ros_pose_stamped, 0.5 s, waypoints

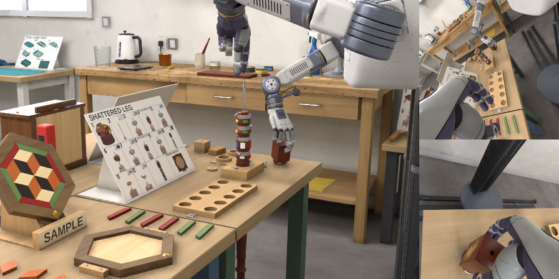R 306 -461 63, 8 -23 -97, -50 84 -23, 66, tips 15 7 124, 24 87 125, 6 88 125, -10 40 66, -22 39 60. L 401 331 434, 0 0 -100, 3 100 0, 31, tips 13 -24 124, 21 -74 125, 4 -67 125, -10 -42 57, -22 -41 51. Base. Camera 282 1686 587, 13 -96 -23, -99 -14 0
right_pose: {position: {x: 0.3065, y: -0.4609, z: 0.0628}, orientation: {x: -0.259, y: 0.958, z: -0.120, w: 0.007}}
right_gripper: {position: 0.0659}
right_thumb: {thumb_x: 0.0152, thumb_y: 0.0066, thumb_z: 0.1245}
right_index: {index_x: 0.0236, index_y: 0.0872, index_z: 0.1254}
right_middle: {middle_x: 0.0063, middle_y: 0.0877, middle_z: 0.1252}
right_ring: {ring_x: -0.0099, ring_y: 0.0402, ring_z: 0.0659}
right_little: {little_x: -0.0216, little_y: 0.0394, little_z: 0.0599}
left_pose: {position: {x: 0.4010, y: 0.3314, z: 0.4339}, orientation: {x: 0.013, y: 1.000, z: 0.000, w: 0.002}}
left_gripper: {position: 0.0310}
left_thumb: {thumb_x: 0.0126, thumb_y: -0.0243, thumb_z: 0.1242}
left_index: {index_x: 0.0207, index_y: -0.0736, index_z: 0.1250}
left_middle: {middle_x: 0.0039, middle_y: -0.0670, middle_z: 0.1250}
left_ring: {ring_x: -0.0098, ring_y: -0.0422, ring_z: 0.0567}
left_little: {little_x: -0.0219, little_y: -0.0411, little_z: 0.0513}
base: {forward: 0.0000, left: 0.0000, turn_left: 0.000}

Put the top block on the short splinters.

right_pose: {position: {x: 0.3076, y: -0.4632, z: 0.0515}, orientation: {x: -0.260, y: 0.958, z: -0.121, w: 0.008}}
right_gripper: {position: 0.0661}
right_thumb: {thumb_x: 0.0154, thumb_y: 0.0065, thumb_z: 0.1244}
right_index: {index_x: 0.0236, index_y: 0.0879, index_z: 0.1253}
right_middle: {middle_x: 0.0062, middle_y: 0.0873, middle_z: 0.1252}
right_ring: {ring_x: -0.0099, ring_y: 0.0402, ring_z: 0.0662}
right_little: {little_x: -0.0214, little_y: 0.0394, little_z: 0.0601}
left_pose: {position: {x: 0.4010, y: 0.3315, z: 0.4340}, orientation: {x: 0.013, y: 1.000, z: 0.000, w: 0.002}}
left_gripper: {position: 0.0313}
left_thumb: {thumb_x: 0.0127, thumb_y: -0.0238, thumb_z: 0.1243}
left_index: {index_x: 0.0207, index_y: -0.0735, index_z: 0.1248}
left_middle: {middle_x: 0.0040, middle_y: -0.0668, middle_z: 0.1249}
left_ring: {ring_x: -0.0100, ring_y: -0.0428, ring_z: 0.0570}
left_little: {little_x: -0.0212, little_y: -0.0411, little_z: 0.0519}
